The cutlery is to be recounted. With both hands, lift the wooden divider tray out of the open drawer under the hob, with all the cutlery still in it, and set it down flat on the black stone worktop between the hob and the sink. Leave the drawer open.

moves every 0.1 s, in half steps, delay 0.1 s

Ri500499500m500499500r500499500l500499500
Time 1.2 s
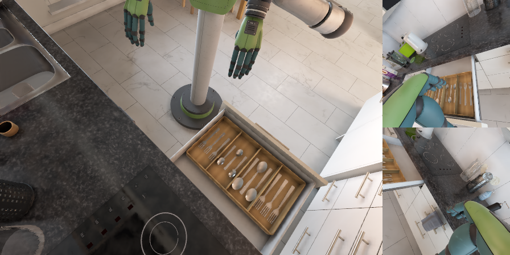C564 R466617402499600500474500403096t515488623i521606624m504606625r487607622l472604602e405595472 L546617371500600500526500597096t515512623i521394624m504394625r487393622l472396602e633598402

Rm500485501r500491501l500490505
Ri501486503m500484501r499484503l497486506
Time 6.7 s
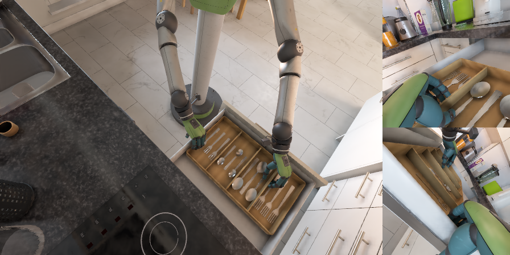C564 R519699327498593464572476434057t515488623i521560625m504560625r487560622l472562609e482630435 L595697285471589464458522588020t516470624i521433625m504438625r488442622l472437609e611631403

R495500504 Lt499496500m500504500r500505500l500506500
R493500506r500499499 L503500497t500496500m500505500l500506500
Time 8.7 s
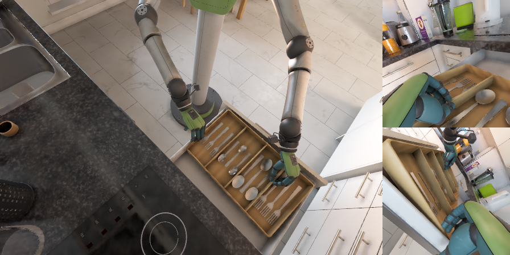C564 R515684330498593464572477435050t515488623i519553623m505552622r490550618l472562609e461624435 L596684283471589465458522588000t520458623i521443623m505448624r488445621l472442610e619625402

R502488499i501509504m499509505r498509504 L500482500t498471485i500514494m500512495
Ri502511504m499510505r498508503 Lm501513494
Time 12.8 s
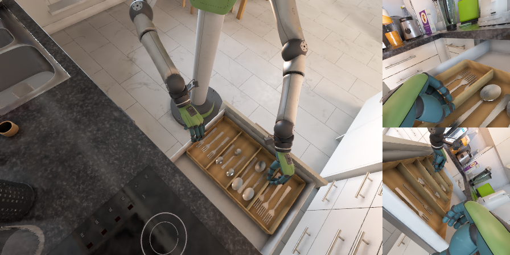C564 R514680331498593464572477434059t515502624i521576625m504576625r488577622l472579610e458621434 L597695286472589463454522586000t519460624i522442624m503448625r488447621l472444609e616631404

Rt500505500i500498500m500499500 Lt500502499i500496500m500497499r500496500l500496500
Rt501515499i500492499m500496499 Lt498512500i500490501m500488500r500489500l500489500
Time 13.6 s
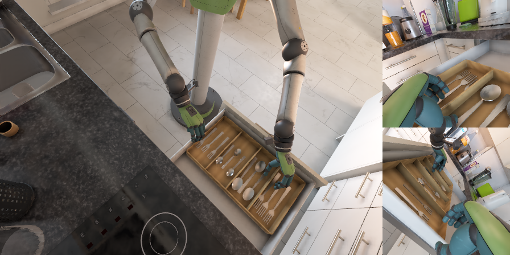C564 R514680331498593464572477434044t515518624i521576625m504577625r488578622l472580609e458621434 L597695286472589463454522586046t516483625i522418626m504424625r488426621l472423610e616631404

Li500504500
L500494500
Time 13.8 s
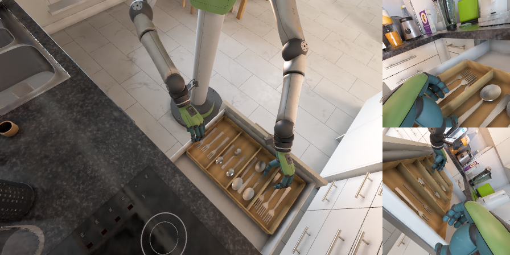C564 R514680331498593464572477434046t515517624i521577625m504577625r488578622l472580609e458621434 L597695286472589463454522586047t515484624i521420625m504423625r488422621l472421610e616631404

R499498498 L500484500
R501494496501500504500 L500470500500498500500
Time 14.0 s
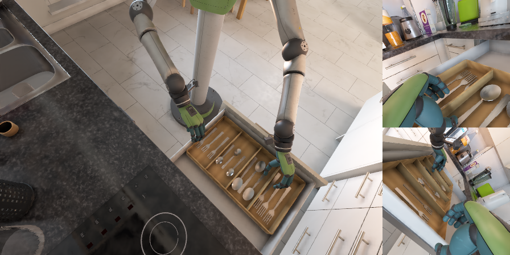C564 R514680331498593464572477434046t515517624i521577625m504578625r488578622l472580609e458621434 L597694286472589463454522586046t515484624i521422625m504423625r488422621l472420610e617631404

R500488494504502507500 L496456501504494499500
R499476490505504511500 L479450506508488498500e515478495
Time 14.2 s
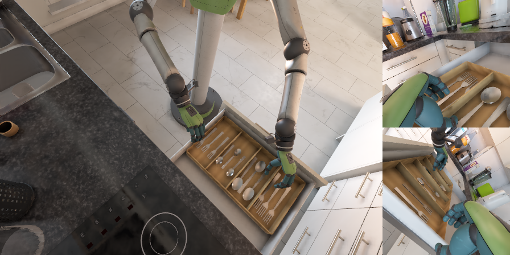C564 R514680330497593464572478434046t515517624i521577625m504578625r488578622l472580609e458620434 L597691286473589463454522586046t515484624i521423625m504423625r488422621l472420610e619630405

R499462482510504518500 L451452517513480496500e498480488
R499454475513506523500 L428468525517474495500e472490483
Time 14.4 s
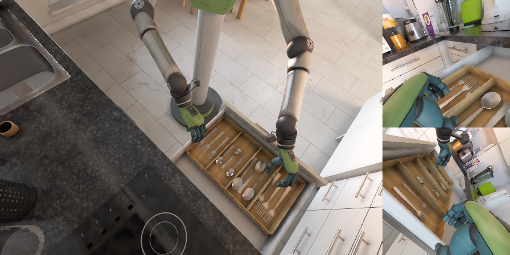C564 R514678329492594467572482433046t515517624i521577625m504578625r488578622l472580609e460618433 L596686287475590464450520585046t515484624i521423625m504423625r488422621l472420610e621628404

R499454475513506523500 L417488529519472494500e448498478
R499460482510504518500 L417500529519474494500
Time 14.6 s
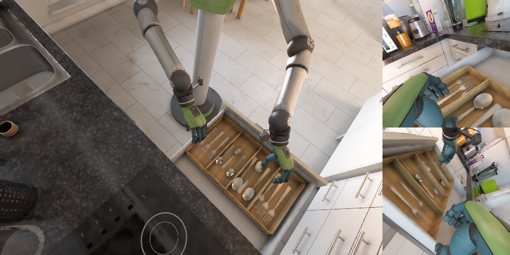C564 R514671326482594473571494430046t515516624i521577625m504578625r488578622l472580609e469610428 L586682291481593469441514579046t515484624i521423625m504423625r488422621l472420610e615627402

R499474490506504513500 L426502526517478495500
R499488496 L444502521513482496500
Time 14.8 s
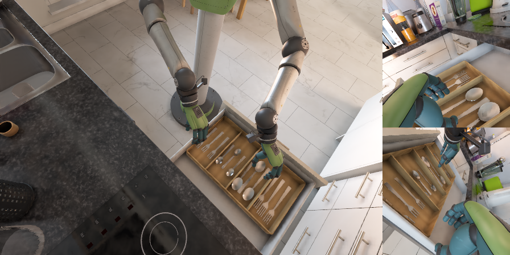C564 R513668325477594476571499429046t515516624i521577625m504578625r488578622l472580609e471608428 L579682293485595473435511575046t515484624i521423625m504423625r488422621l472420610e611627400

R499498498501500502500 L456502515510486497500
R499500498 L474502510506492498500
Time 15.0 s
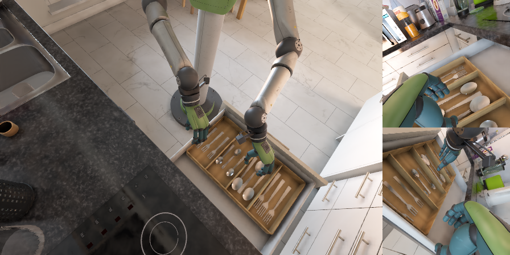C564 R513666325474594477570502428046t515516624i521577625m504578625r488578622l472580609e474607427 L573682296488597477430508571046t515484624i521423625m504423625r488422621l472420610e605627399

L490500503
hold
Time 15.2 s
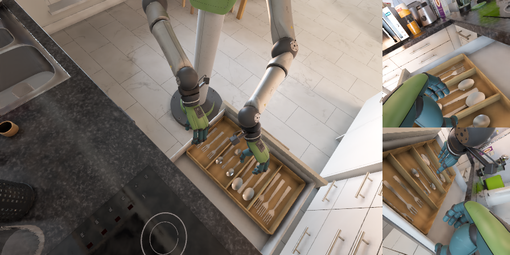C564 R513667324474594477570502429046t515516624i521577625m504578625r488578622l472580609e474607427 L570682297490597479428507569046t515484624i521423625m504423625r488422621l472420610e601627398

hold
hold
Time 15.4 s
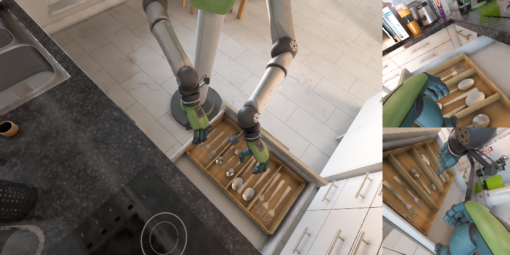C564 R513666324474594477570502429046t515516624i521577625m504578625r488578622l472580609e474607427 L570682297490597479428507569046t515484624i521423625m504423625r488422621l472420610e601626398

hold
hold
L500502500
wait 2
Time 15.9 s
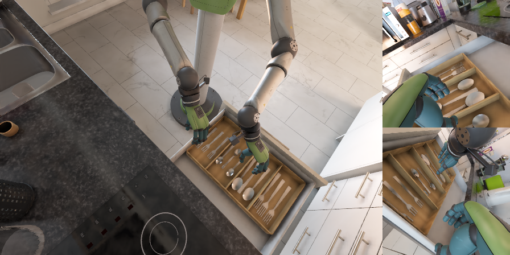C564 R513666324474594477570502429046t515516624i521577625m504578625r488578622l472580609e474607427 L570682297490597479428507569046t515484624i521423625m504423625r488422621l472420610e601627398

hold
L499514502t500495500i500505500m500505500r500504500l500503500
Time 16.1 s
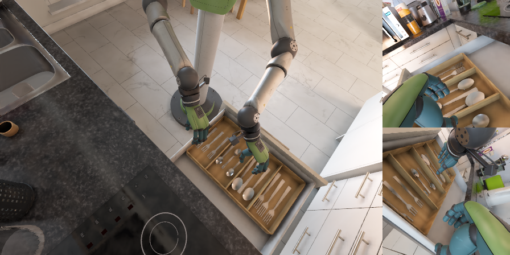C564 R513666324474594477570502429046t515516624i521577625m504578625r488578622l472580609e474607427 L570682297490597479428507569046t515484624i521423625m504423625r488422621l472420610e601627398

L498532507
L500546506i500505500m500505500r500504500l500503500
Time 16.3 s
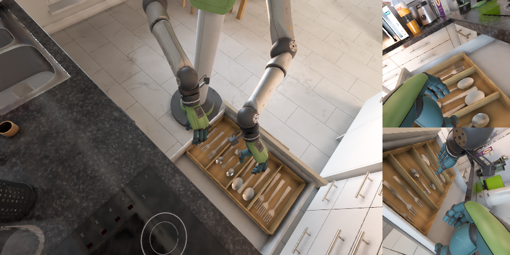C564 R513666324474594477570502429046t515516624i521577625m504578625r488578622l472580609e474607427 L570685298490597479428507569042t515482624i521425625m504425625r488424621l472422610e601627398

L499552504t500496500i500505500m500505500r500504500l501503500
L499548502i500505500m500505500r500504500l501504500
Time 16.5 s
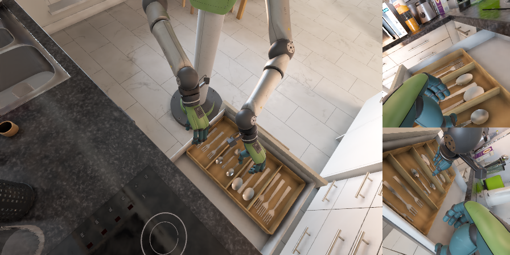C564 R513666324474594477570502429046t515516624i521577625m504578625r488578622l472580609e474607427 L570690298490597479428507569036t515479624i521428625m504428625r488426621l472424610e600629399

L500538500t500497500i500505500m500505500r500504500
L500526500t500496500i500505500m500505500r500504500l500504500
